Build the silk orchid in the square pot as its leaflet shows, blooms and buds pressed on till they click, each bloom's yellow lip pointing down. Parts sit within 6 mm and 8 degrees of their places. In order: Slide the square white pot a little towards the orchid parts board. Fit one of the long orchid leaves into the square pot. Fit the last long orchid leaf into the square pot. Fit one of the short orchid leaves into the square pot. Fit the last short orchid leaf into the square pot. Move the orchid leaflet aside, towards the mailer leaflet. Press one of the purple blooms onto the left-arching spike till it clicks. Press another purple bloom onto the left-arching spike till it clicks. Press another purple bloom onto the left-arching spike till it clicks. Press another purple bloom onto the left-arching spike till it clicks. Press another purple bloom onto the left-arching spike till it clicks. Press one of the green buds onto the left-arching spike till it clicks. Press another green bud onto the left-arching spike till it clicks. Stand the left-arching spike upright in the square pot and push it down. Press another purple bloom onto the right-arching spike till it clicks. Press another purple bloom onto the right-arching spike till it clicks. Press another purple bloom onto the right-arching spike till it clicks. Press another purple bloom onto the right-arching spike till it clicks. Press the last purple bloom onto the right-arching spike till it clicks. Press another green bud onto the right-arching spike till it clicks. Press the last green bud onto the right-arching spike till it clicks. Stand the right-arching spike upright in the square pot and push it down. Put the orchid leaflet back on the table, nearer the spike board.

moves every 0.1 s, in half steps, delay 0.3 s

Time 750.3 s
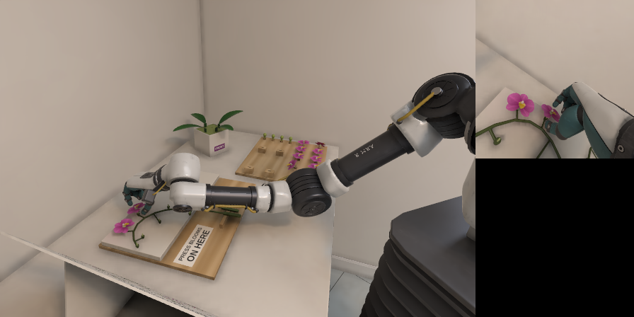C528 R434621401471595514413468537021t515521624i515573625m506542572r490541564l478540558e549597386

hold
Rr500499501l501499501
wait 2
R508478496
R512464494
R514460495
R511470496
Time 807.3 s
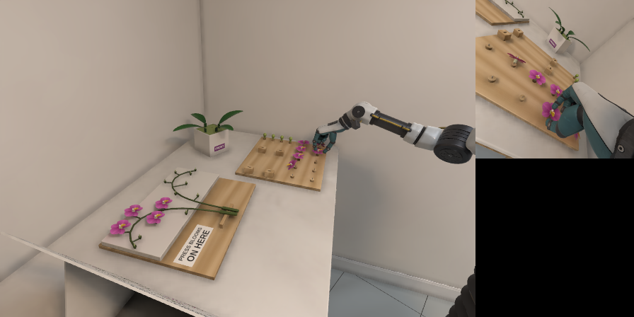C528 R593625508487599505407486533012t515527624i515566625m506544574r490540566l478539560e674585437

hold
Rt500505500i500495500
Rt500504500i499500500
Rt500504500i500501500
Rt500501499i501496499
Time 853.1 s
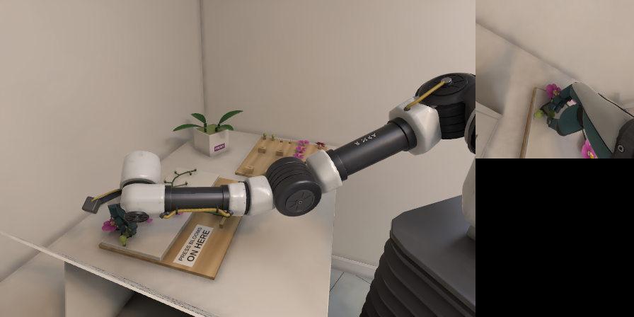C528 R436621379507600503421504561022t514528624i524565626m506565626r490542557l478541552e533578365

Rm501500500
R503490500r500500504l500500502
R501478498l500500501
R501466498l500500501
R501458498l500500501
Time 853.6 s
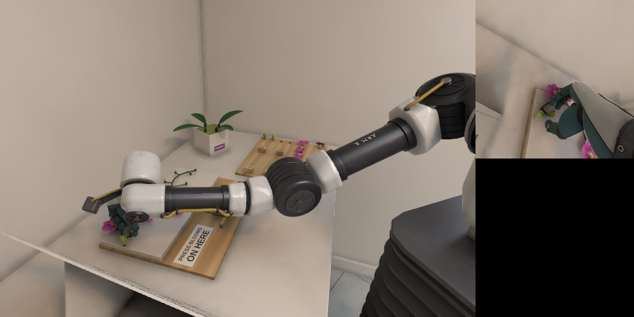C528 R436621379507600503421504561029t515525624i524569625m506569625r490540565l479538558e533578365

R503460500l500501501
R503468500
R503480500
R503488500
hold
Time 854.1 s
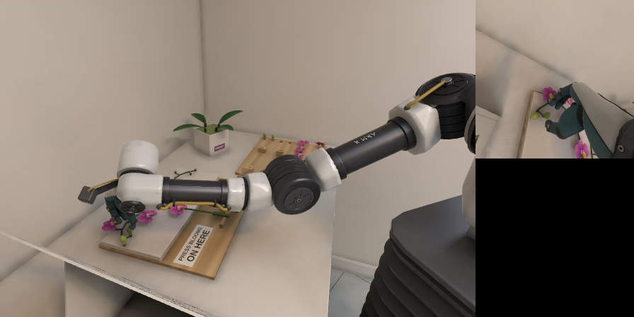C528 R435614379506600502421504561029t515525624i524569625m507569625r490540566l479539559e532576365

hold
R504496498
Rt500496501i500505502m500502501r500500501
Rt500485502i500517502m499511502r500497512l501498505
Rt500473501i498525501m499523502r498511540l501500525
Rt500469498i498530497m498526501r496540553l497523546
Rt500478496m498526498r496566539l492558539
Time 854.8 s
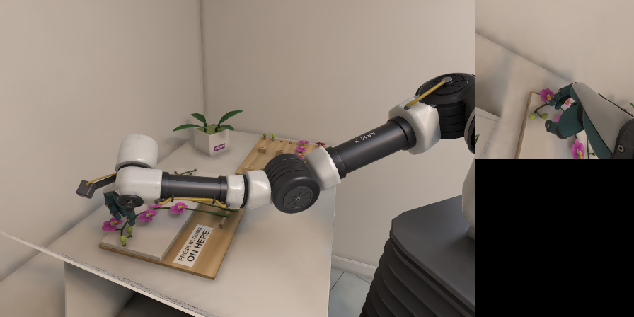C528 R435612379506600503421504561040t515520625i524576627m506573626r491539569l479539561e532576364

Rt500489497i499510497r499549516l492562516
Rr501529500l497537498
Rt500499500r501511498l500515494
Rl500506497
hold
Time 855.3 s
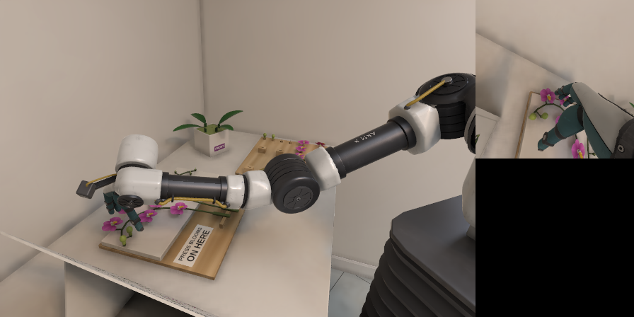C528 R435612379507600502421504561096t515489623i521605624m504605625r487598623l472595607e532576364

Rt500506501i500496501m500496500r500496500l500497502
R510490503499494502500t500512501i500483501m500487500r500487500l501491505
R518486506497484500500t500515501i500484501r500487500
R529484514494474498500t500513500i500487500m500488500r500488500l500490504
R537486517492464497500t500512500i500487500m500488500r500487500l500488502
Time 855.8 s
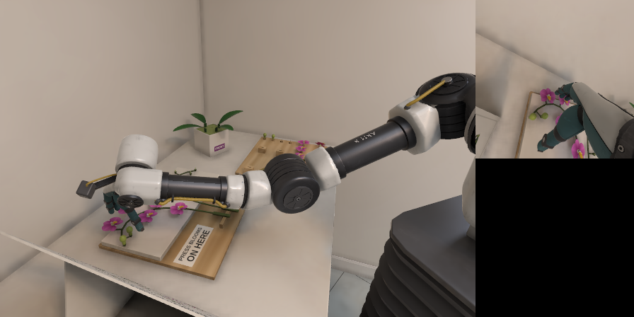C528 R436612378506600502420504560096t515491624i521603625m504604625r488604621l472601604e532577365

R541490518491460498500t500513500i500487500m500488500r500487500l500487501
R542492517491458498500t500513500i500487500m500488500r500488500
R541492518491458498500t500511500i500488500m500488500r500488500l499491499
R541494518492458497500t500509500i500489500m500488500r500488500l500489500
R541496518492458497500t500509500i500495500m500488500r500489500l500490500
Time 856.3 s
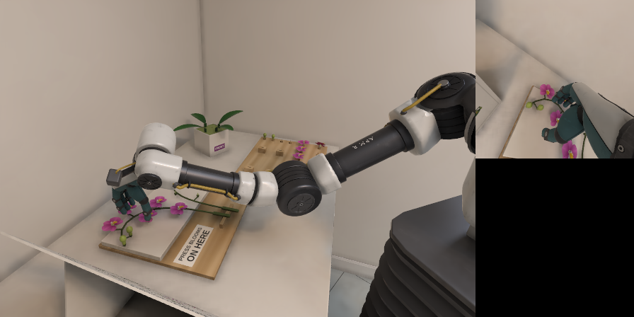C528 R444610382507600498406507534049t515515624i521576625m504581625r488580621l473579609e539587377

R543496519490458497500t500502500i499500500m499500500r500494500
R541496518490458497500t500504499i500497500m500499500r500497500
R541496518490458497500t500504500i500498500m500496500
R541498518491458498500t500504500m500497500
R540498520491458498500t500501500m500498500
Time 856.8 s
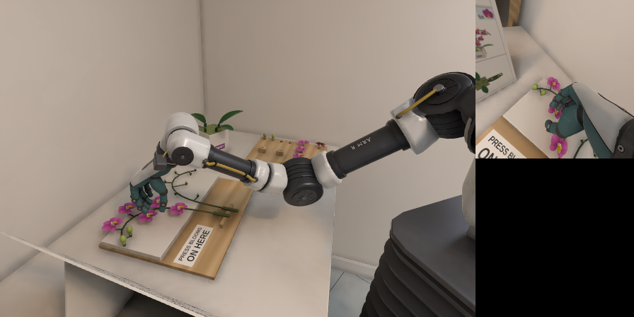C528 R453610387510599495401510502029t515525624i521567625m504570625r488566621l473568609e546591395

R540500520490458497500t500502500i500498500m500499500
R540500517490460497500t500501500i500499500m500498500
R540500517490460497500t500504500i500498500
R541500518491458498500t499500500i500501500
R540500520491458498500t500499500
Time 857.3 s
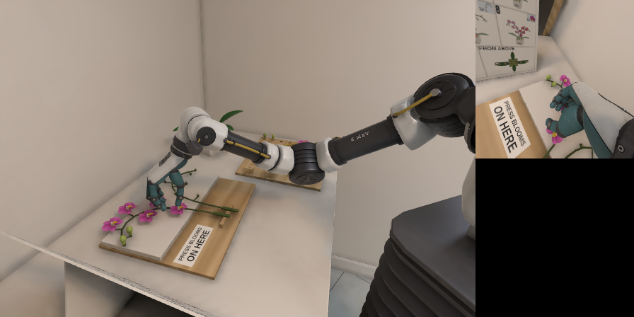C528 R462610391514599492407511466021t515529624i521564625m504566625r488566621l473567609e553587414

R540502520491458498500
R538504519491460496500
R541504518491458496500
R541506518492458497500
R541506518491458498500
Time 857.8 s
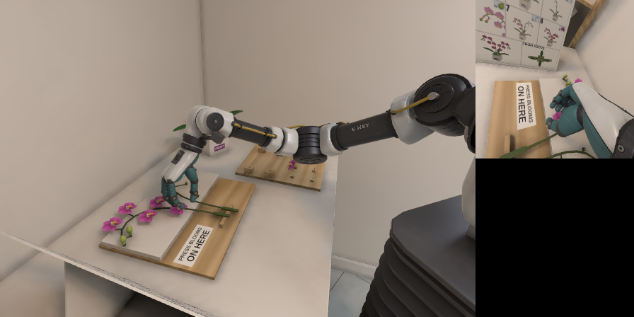C528 R472611396519598491425508435021t515529624i521565625m504565625r488566621l473567609e558580426

R541508518491458498500
R542510517491460498500
R536512515492464497500
R533516512494468498500
R526518509494474498500
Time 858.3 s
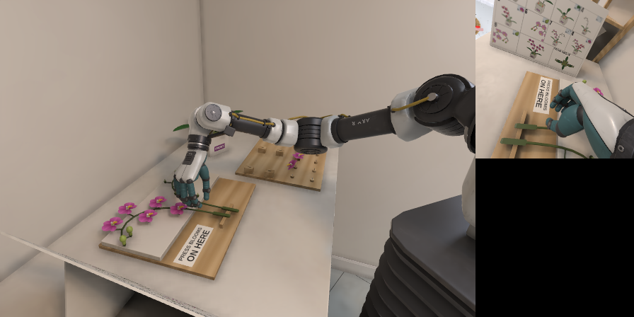C528 R482614400524597491453504412021t515529624i521565625m504565625r488566621l473567609e559576429

R520520507497482498500
R512514504498490499500
hold
R504498498
hold
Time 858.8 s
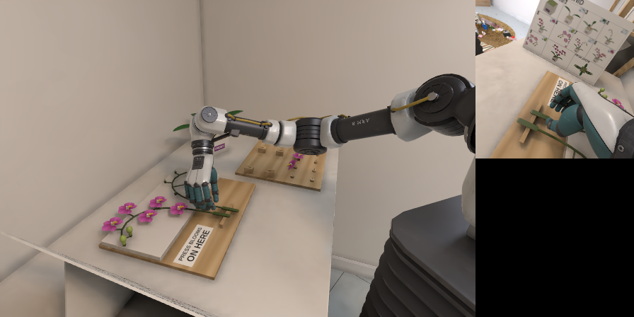C528 R488619403527596492474500403021t515529624i521565625m504565625r488566621l473567609e558577427

hold
R501506498
R501516498
R501524498
R501524498
R501522498
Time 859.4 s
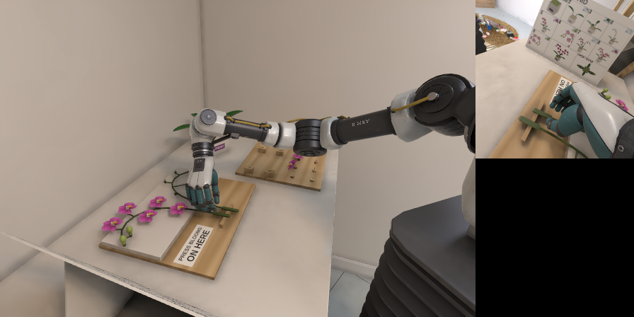C528 R488621403527596493475500403021t515529624i521565625m504565625r488566621l473567609e557578426

R501514498
R501506498
R502500497502498501500
R504496498
hold
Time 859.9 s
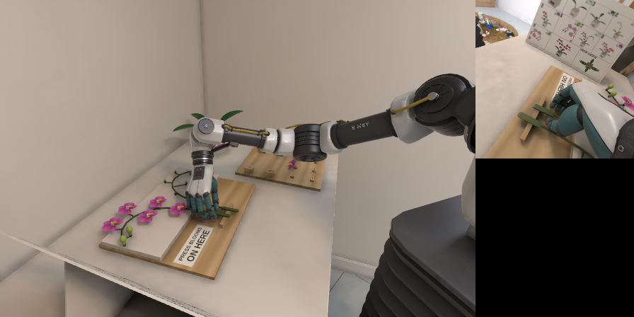C528 R488627403527596493475500403021t515529624i521565625m504565625r488566621l473567609e557581424

R503496500
Rt500505500i500495500m500495500r500495500l500495500
hold
Ri500495500m500495500r500495500l500495500
Rt500504500i500495500m500495500r500495500l500495500
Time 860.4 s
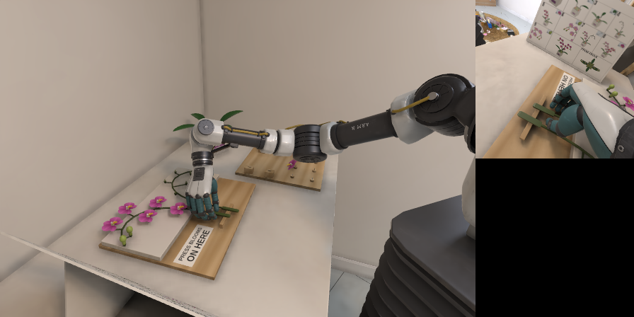C528 R488627403527596493476500403021t515529624i521565625m504565625r488565621l473567609e557581424

Rt500504500i500495500m500495500r500495500l500495500
Rt500504500i500495500m500495500r500495500l500495500
Rt500499500i500499500m500495500r500495500l500495500
Rt500502499i500497499m500499499r500494500l500494500
Rt500508498i500495498
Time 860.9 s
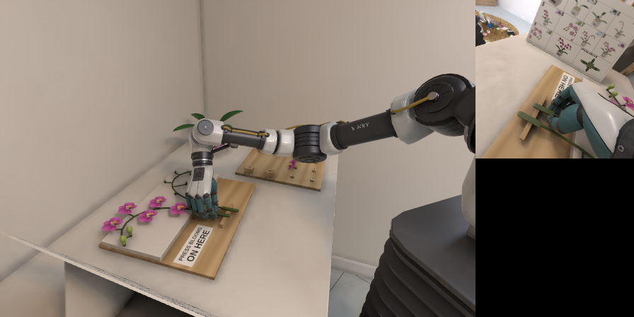C528 R488627403527596493476500403007t515535625i521557626m504556625r488557622l472558609e557581424

Rt501514496i499493498m500499499
Rt501517494i499492497m500497499
Ri499491497r500498499
Rt501515495i500490496r501497499
hold
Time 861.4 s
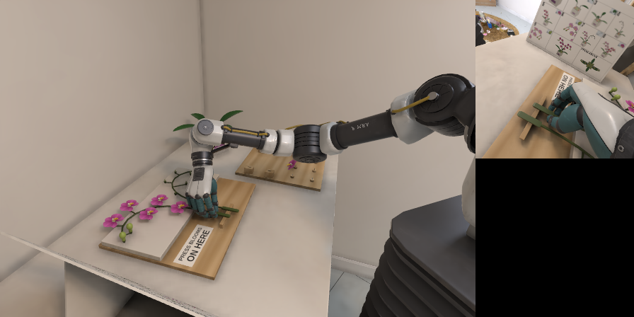C528 R488627403527596493476500403004t516536624i521557626m504554625r487552622l472552609e557581424

Rl501499500
Rr500498499
hold
R503494500
R503484500
R503472500
R504462498
